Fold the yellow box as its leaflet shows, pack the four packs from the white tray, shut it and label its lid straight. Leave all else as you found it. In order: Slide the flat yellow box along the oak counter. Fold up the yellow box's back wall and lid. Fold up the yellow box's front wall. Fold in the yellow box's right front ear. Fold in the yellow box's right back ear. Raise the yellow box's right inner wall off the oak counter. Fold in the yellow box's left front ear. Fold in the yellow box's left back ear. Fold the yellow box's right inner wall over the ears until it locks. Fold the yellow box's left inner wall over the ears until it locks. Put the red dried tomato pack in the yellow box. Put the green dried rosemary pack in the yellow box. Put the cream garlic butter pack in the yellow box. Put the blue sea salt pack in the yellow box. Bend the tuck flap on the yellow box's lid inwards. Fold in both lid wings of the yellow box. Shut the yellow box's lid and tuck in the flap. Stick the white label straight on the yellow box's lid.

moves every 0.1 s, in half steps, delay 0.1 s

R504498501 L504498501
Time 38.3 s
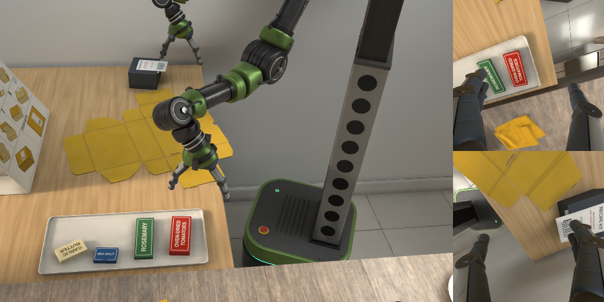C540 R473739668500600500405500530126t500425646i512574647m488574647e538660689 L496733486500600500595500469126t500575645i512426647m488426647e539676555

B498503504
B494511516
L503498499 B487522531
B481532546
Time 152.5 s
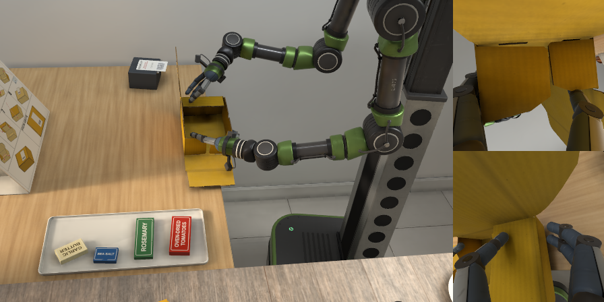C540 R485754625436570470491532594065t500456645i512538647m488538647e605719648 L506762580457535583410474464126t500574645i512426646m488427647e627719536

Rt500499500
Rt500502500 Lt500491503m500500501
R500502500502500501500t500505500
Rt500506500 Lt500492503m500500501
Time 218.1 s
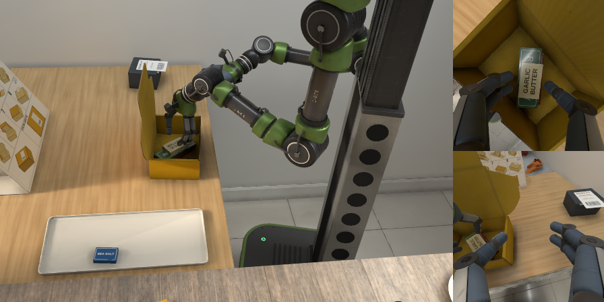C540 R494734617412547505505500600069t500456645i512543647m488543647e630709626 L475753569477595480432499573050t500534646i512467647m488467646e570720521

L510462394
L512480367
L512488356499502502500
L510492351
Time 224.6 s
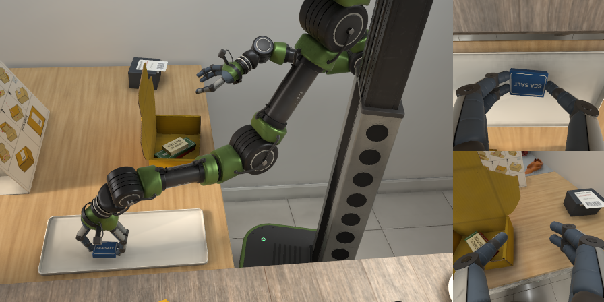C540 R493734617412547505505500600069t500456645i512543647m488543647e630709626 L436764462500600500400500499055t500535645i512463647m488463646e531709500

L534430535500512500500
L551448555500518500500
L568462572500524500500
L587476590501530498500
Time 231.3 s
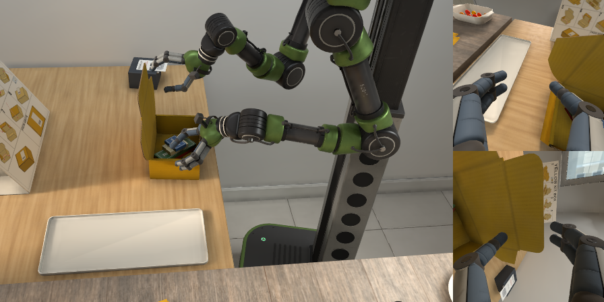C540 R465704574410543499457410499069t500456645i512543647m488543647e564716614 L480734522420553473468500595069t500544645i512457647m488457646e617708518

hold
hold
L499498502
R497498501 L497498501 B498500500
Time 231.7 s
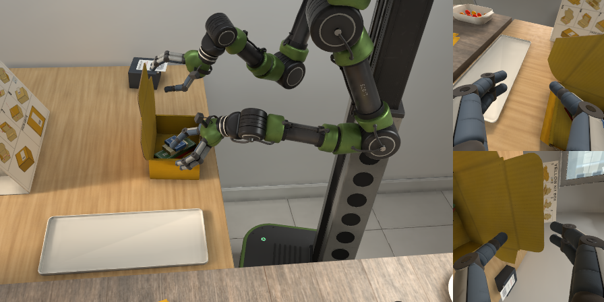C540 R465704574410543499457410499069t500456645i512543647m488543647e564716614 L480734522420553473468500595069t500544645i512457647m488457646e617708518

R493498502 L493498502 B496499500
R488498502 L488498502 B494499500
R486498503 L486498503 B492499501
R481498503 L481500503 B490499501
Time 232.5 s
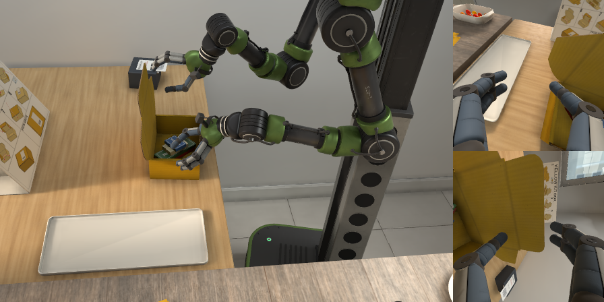C540 R465704574410543499457410499069t500456645i512543647m488543647e566715612 L481734522420553473468500595069t500544645i512457647m488457646e617711519

R464498503 L464500503 B484497501
R465498501 L464498503 B484497501
R465498501 L464496503 B484498501
R467498502500502500500 L465498501500502500500 B484498501
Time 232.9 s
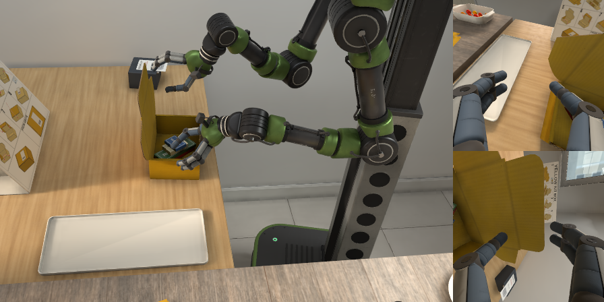C540 R466704574410543498457410499069t500456645i512543647m488543647e569714611 L481734522420553472467500594069t500544645i512457647m488457646e617714519

R467500502 L465498501 B485498500
R470498501 L468498500 B486498501
R471500503 L470498501 B487498501
R473498502 L473498502 B488498501
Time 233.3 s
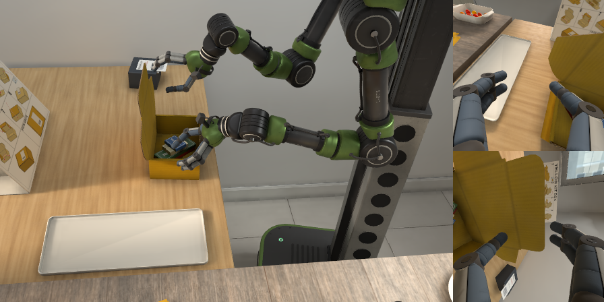C540 R466704574410544499456410499069t500456645i512543647m488543647e571712610 L481734522420553473468500595069t500544645i512457647m488457646e617716519

R477498504 L478500502 B490498500
R484498502 L481498503 B492499500
R487498501 L487498501 B494499500
R491498501 L491498501 B496499501
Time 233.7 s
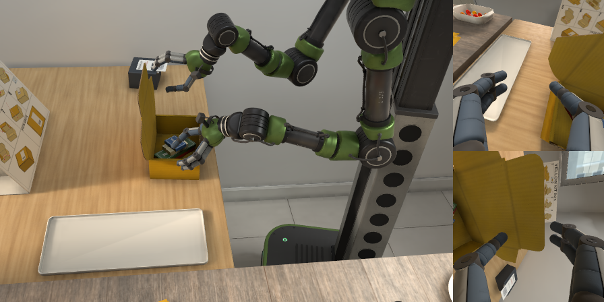C540 R466704574410543499457410499069t500456645i512543647m488543647e572710609 L481734522420553473468500595069t500544645i512457647m488457646e617718520

L496500500
hold
hold
hold
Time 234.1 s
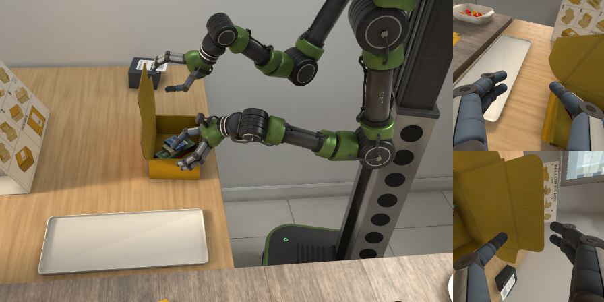C540 R465704574410543499457410499069t500456645i512543647m488543647e572710609 L481734522420553473467500595069t500544645i512457647m488457646e617718520

hold
R473502502 L494496509500512500500
R445506504 L485492516502526501500
R428512504 L479490520501536503500
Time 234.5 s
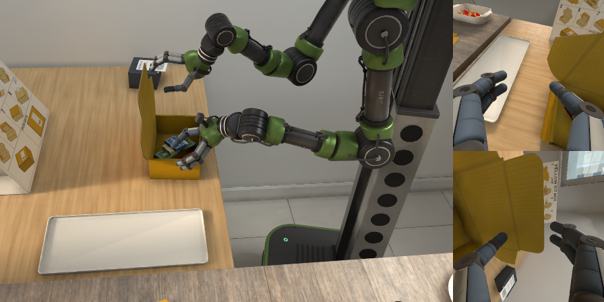C540 R463704574410543499457410499069t500456645i512543647m488543647e572710609 L480734523419553476471500596069t500544645i512457647m488457646e616718520

R432520503 L477488521501538503500
R459530501499500502500 L479490522501538503500
R486538503500500506500 L479488520504538501500
R506536502500500517500 L482488519504540501500
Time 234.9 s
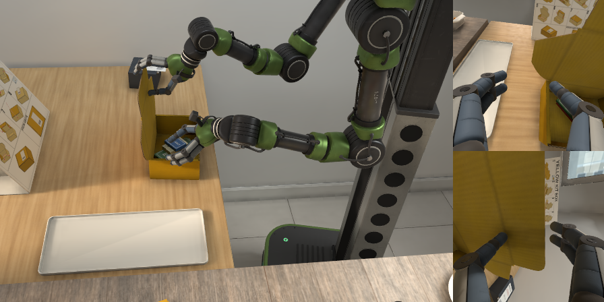C540 R452708575410543499457410499069t500456645i512543647m488543647e565706608 L475733527415552495494499600069t500544645i512457647m488457646e610719521

R514528503499500530500 L483486517503540503500
R514520501498500538500 L481488516501538503500
R514514501498500542500 L481490514502536501500
R512514503500500543500i500499500 L482492512502532501500
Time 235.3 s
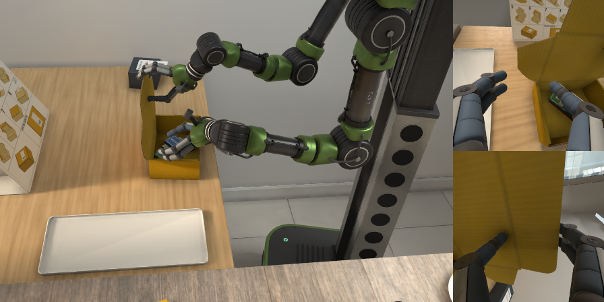C540 R453713575404527499473404500071t500457645i512544647m488545647e573711611 L472731530416551516517497598069t500544645i512457647m488457646e600720521

R512516503499500545500i500498500 L486492509502526501500
R512518503499500545500t500498501i500497500m500497500 L489494506500518500500
R512520503499500545500m500496500 L493494506500512500500
R516522502500500543500t500496501i500496500
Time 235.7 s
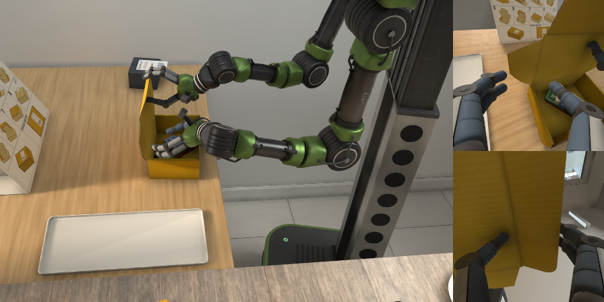C540 R455714575400501499499400500070t500459645i512545647m488546647e583715615 L469730532419551529532496595069t500544645i512457647m488457646e592720519

R518524503501500541500m500495500 L500498504500504500500
R521530502500500537500t500495500i500495499
R521534502500500532500t500495500m500495499
R521542502499500523500t500495500i500495500m500494500
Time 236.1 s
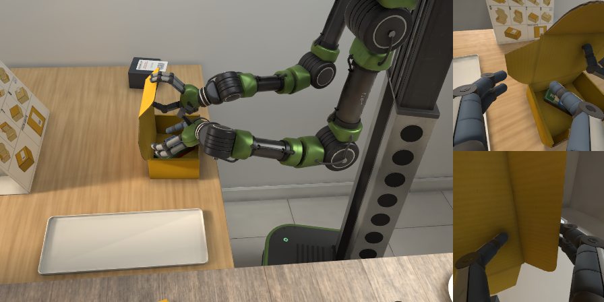C540 R458717575402478499522402500071t500457646i512545646m488545647e590717618 L469730532420551531534496594069t500544645i512457647m488457646e590720518

R521546502500498515500t500499500i500494500m500494500
R521546502500500506500t500505499i500495500m500495500
R519542501499500497500t500512499i500491500m500492500
R514536501500500489500t500518497i500487499m500487499
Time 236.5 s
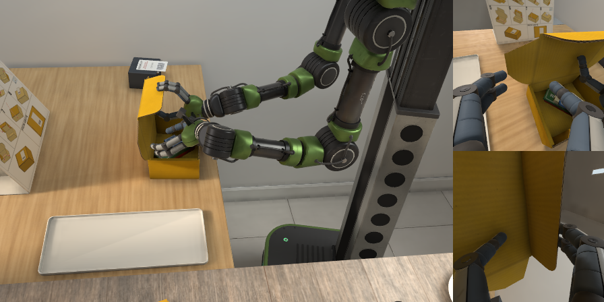C540 R461724575405470499530405500069t500457645i512543646m488543646e594718620 L469730532420551531534496594069t500544645i512457647m488457646e590720518

R512534503501500481500t500497500i500501500m500501500
R509532504502500473500t500491501m500503500
R510528502500502468500
R519516501501500466500
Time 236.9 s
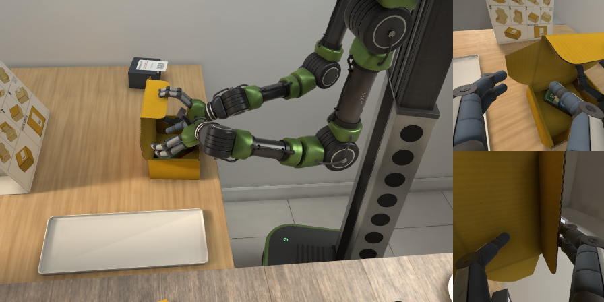C540 R463730575402478498522402500067t500460645i512544646m488544646e595719620 L469730532420551531534496594069t500544645i512457647m488457646e590720518

R533504503501500466500
R552492505498500467500i500496501m500496500
R565482511493500469500 L502498501
R568480523482498474500i500495501m500495501
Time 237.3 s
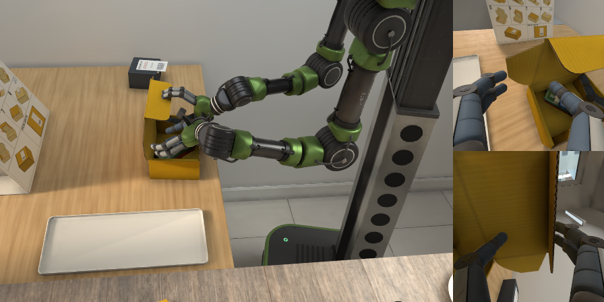C540 R469731575400500499500400501073t500456645i512546647m488546646e597719621 L469730532420551531534496594069t500544645i512457647m488457646e590720518

R567484537471498476500i500495500m500495500
R560492556455498478500m500495500
R555496567443496480500i500497500m500495500
R550500574436496481500i500500499m500495500
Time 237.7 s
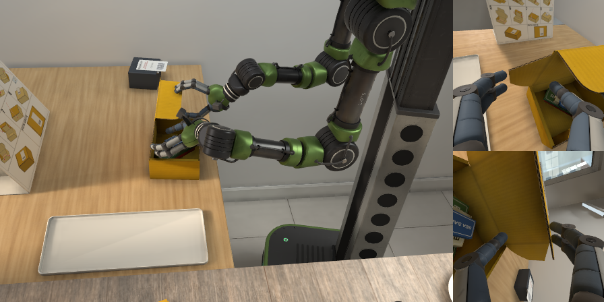C540 R480729582401515496485403520070t500456645i512542647m488544647e606720627 L469730532420551532534496594069t500544645i512457647m488457646e590720518

R548500575435498480500i500501500
R536500572435500480500i500502500
R524498565435502479500m500498500
R505498553439504476500m500502500
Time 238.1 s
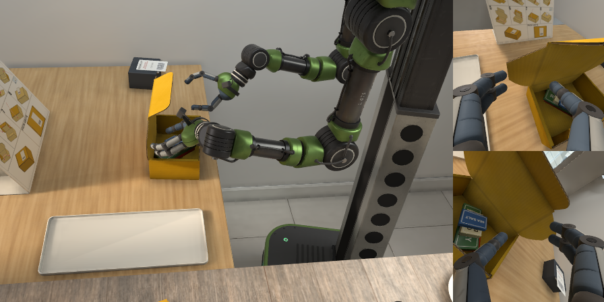C540 R487730594404523487473421555068t500456645i512543647m488540647e618720632 L469730532420551531534496594069t500544645i512457647m488457646e590720518

R489498545440504472500
R467498534442506468500
R452498528443508465500
R440496526446508463500m500501500
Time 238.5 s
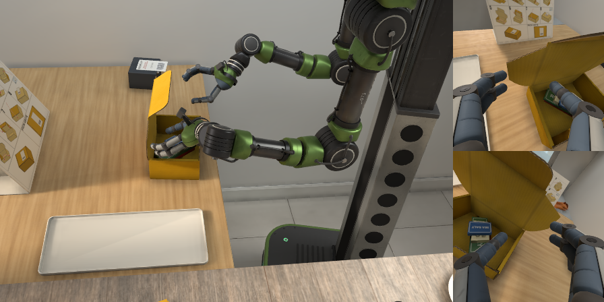C540 R485730602408534479464452580069t500456645i512543647m488542647e616720630 L469730532420551531534496594069t500544645i512457647m488457646e590720518

R434496525446508462500
R430498526447510460500
R432498525451510461500
R452498518465506473500
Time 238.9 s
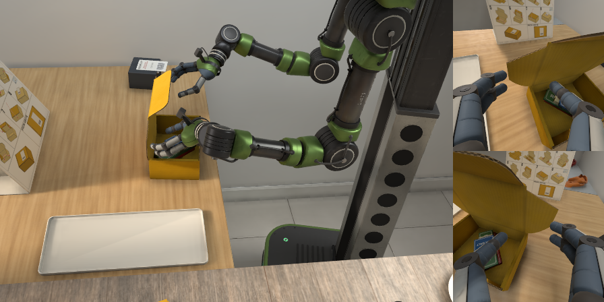C540 R473730606417547471462490592069t500456645i512543647m488543647e599720630 L469730532420551531534496594069t500544645i512457647m488457646e590720518

hold
R497498503
hold
hold
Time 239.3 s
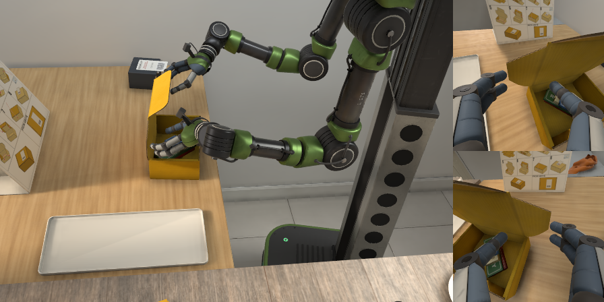C540 R468730608421551466463504593069t500456645i512543647m488543647e590718632 L469730532420551531534496594069t500544645i512457647m488457646e590720518

R502498501500500500500
hold
R486500499499500504500 L485502500500500504500
R458504496500502511500 L457504500500498511500
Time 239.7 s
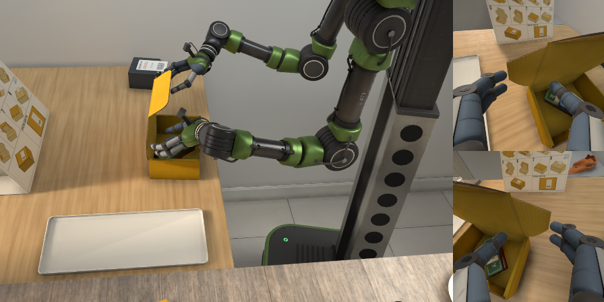C540 R468730608421551466463504593069t500456645i512543647m488543647e590718632 L469730532420551531534496594069t500544645i512457647m488457646e590720518

R437508490500502515500 L436506503500498515500
R433508484500502515500 L432506509499498514500
R449506476499504513500 L451506521499496513500
R477502467500508506500 L479504532499492508500
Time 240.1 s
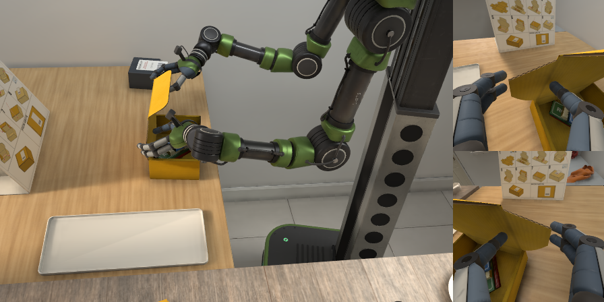C540 R457731606416544467464501593069t500456645i512543647m488543647e584716632 L458731533416544531534499594069t500544645i512457647m488457646e584719517

R503500467501518503500 L501500535499482504500
R518498477502530501500 L516498526500470500500
R523498485500538500500 L519498516500462500500
R520498488499542502500 L519500512500458500500
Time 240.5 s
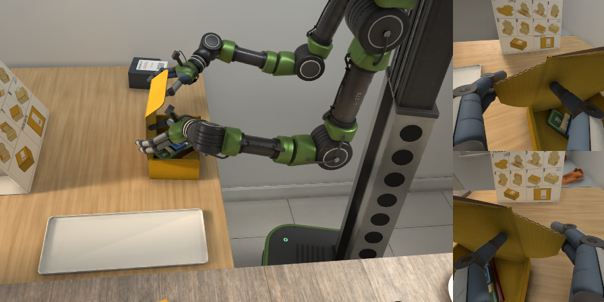C540 R456732601412543478476500597072t500456645i512544647m488545647e586717630 L457731538412543519522500598071t500544645i512457647m488455646e587720519

R518500488499542502500m500497500 L516500513500458500500t500501501m500503501
R517500485500542500500i500498500m500496500 L517500516500458500500m500504501
R517500485500540500500m500495500 L517500516500460500500i500501500m500505501
R517500483500536500500m500495500 L517500517502462501500m500506500
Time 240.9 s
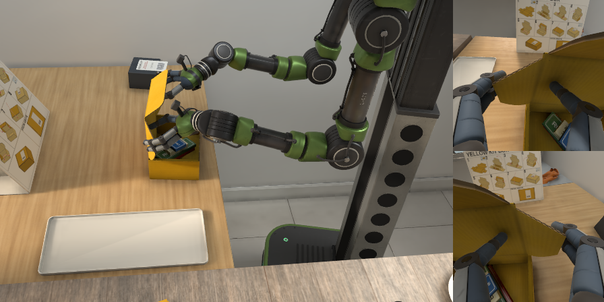C540 R459732600410543501501499600072t500456645i512544647m488546647e594719628 L460731539410543497497501600071t500544646i512456647m488454647e596720520

R516500483499532502500t500505500i500500499m500499500 L514500519502468501500t500496500i500501500m500500499
R516498483499528502500i500501500m500501500 L514500519502474501500i500499500m500499500
R516496481497520501500t500505500 L514498519500482500500t500496500
R518494481t500501500i500499500m500499500 L516496519500488500500t500495500
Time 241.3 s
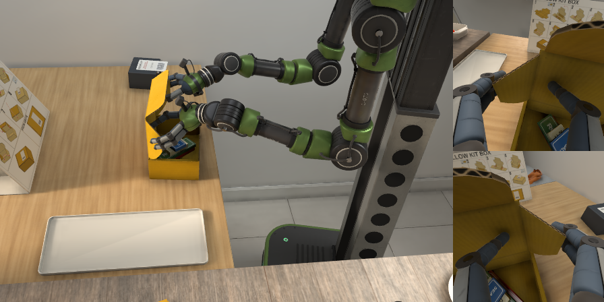C540 R462732597411542518519500598068t500460645i512545646m488546646e597719626 L462731542412542480478500598069t500540646i512456647m488453647e599720520

R520494482t500504499i500494500m500494500 L518494520t500497499i500504500m500505500
R520494482500500500500t500508499i500491500m500491500 L520494519500500500500t500493499i500508500m500508500
R519494484502498501500t500507499 L519494518t500494499i500508500m500508500
R516494487500496500500t500506499i500494500m500493500 L516494515500504500500t500493499i500507500m500508500
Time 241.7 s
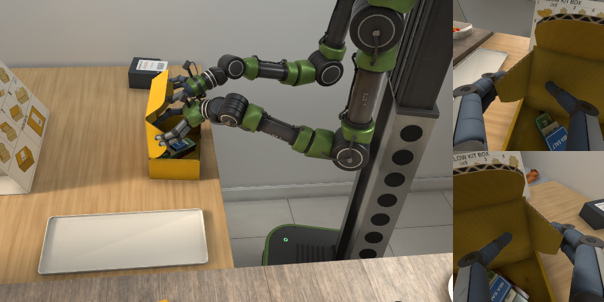C540 R465731594411542519522500598058t500466645i512539646m488542647e599720626 L465731545412542478475500597060t500534645i512460647m488456647e601720519

R511496487500494500500i500496500m500494500 L512496513500506500500
R509496488500490500500t500509499i500490499m500488499 L508496512500510500500t500491499i500510499m500512499
R508498490500490500500 L507498509500512500500t500492499i500510499m500512499
R507498492500488500500t500508499i500491499m500489499 L507498509501512503500t500492498i500510498m500511498
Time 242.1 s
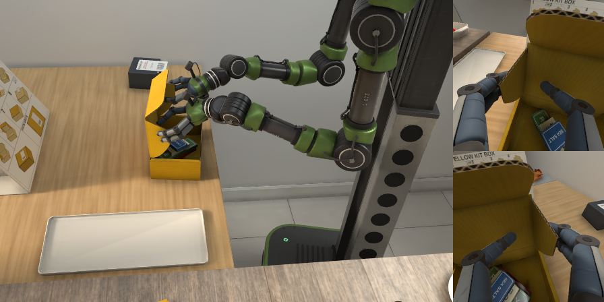C540 R466730592411542516517500598044t500474644i512533646m488536646e601720626 L467730548411543481480500598044t500526644i512467646m488463647e602720518

R507498492500488500500t500507499i500491499m500490499 L507498509501510503500t500493499i500510499m500510499
R506498491500488500500t500506499i500491499m500491499 L507498509500510500500t500494499i500509499m500509499
R505498493500492500500t500506500i500491499m500492499 L505498509500510500500t500495499i500508499m500507499
R504498495t500505500i500492499m500493499 Lt500495499i500508498m500507499
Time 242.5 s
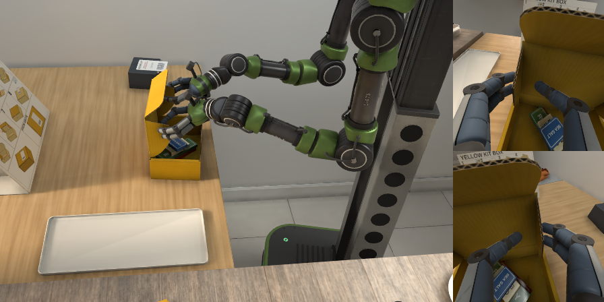C540 R467730590410542509510500599027t500482643i512526646m488527646e601720627 L468730549410542487486500599027t500518643i512474646m488473646e603720518

Rt500491503i500499501m500499501 Lt500509503i500500501m500501501
Lm500500502
hold
Rm500500501
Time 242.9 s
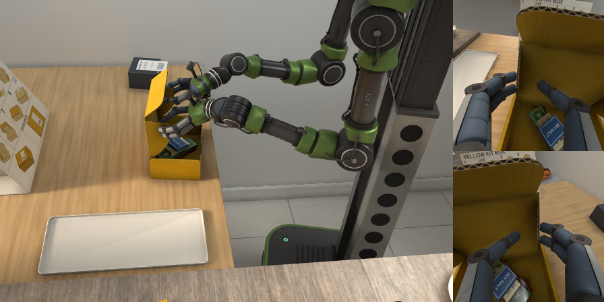C540 R467730590410542508509500600033t500476645i512526647m488525647e601720627 L468730550410542489488500599033t500524645i512474647m488474647e603720518

hold
Rm500499500 L497498501499500497500m500502500
Ri500498499 L489496500500500496500i500502500
L482494502499502491500
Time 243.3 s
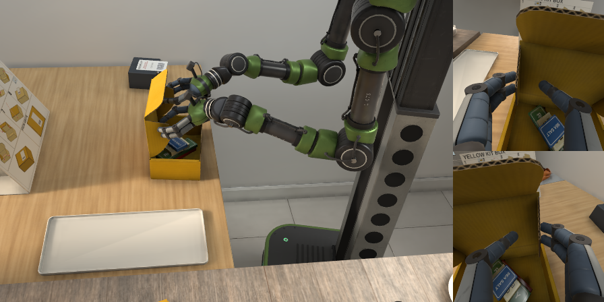C540 R467730590410542508509500600035t500474646i512526647m488526647e601720627 L468730550410543489488500599035t500526645i512474647m488474647e603720518

L478494502499502491500
Ri500497499 L482494502499502491500m500503499
Rm500498499 L490494503i500503499
Ri500496499
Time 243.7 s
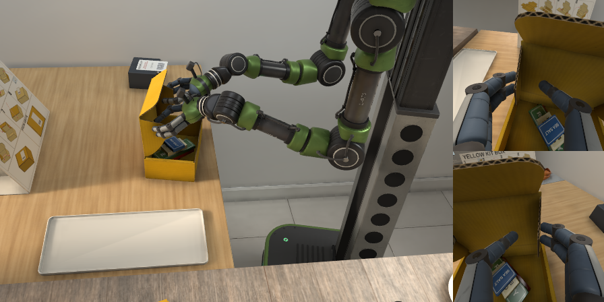C540 R467730590410542509509500600035t500474646i512527647m488526647e601720627 L464730550412547490489501599035t500526645i512474647m488474647e598720520

Lm500503499
hold
Ri500496499
hold
R502498501t500505500i500499500m500499500 L501498498502502501500t500495500i500501500m500501499
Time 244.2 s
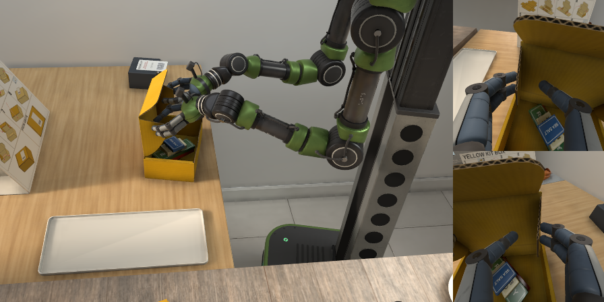C540 R467730590410542508509500600034t500474646i512526647m488525647e601720627 L464730550413548490489501599034t500526645i512475647m488475647e597720520

R500498504501502498500 L500498496502504501500m500501500
R499496508t500505500 L498498493500506500500t500495500
R496496509499504497500t500505500i500499500m500499500 L497498492499508502500t500495500m500501500
R496496509500504496500t500505500 L496498490499508502500t500495500i500501500
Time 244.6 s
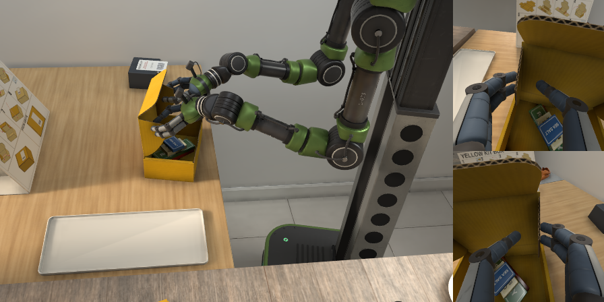C540 R467730591410543509510500599030t500479646i512527647m488525647e601720627 L463729549412548493492500600029t500521645i512475647m488474647e597720520

R497496507500504496500t500505500m500499500 L496500490500508500500t500495500
R497496507500504496500t500505500 L496500490500508500500t500495500
R496496509499504497500t500505500 L497500490500508500500t500495500
R496496509499504497500t500505500 L497498490500508500500t500495500
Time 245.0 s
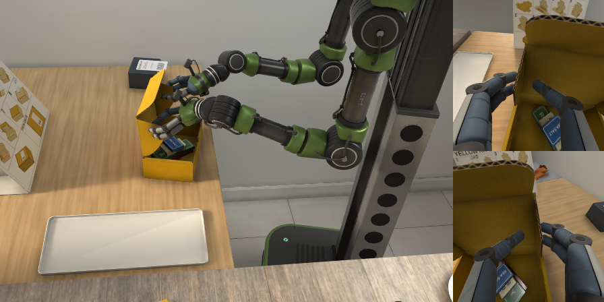C540 R466730592412545511513500599024t500485646i512526647m488526647e600720627 L462729548412547496496500600023t500515645i512475647m488474647e596720520

R496496509501504496500t500505500 L496498490500508500500t500495500
R497496507501504496500t500505500 Lt500495500
Rt500505500 Lt500495500
Rt500502499i500497499m500496499 Lt500499499i500503499m500503499
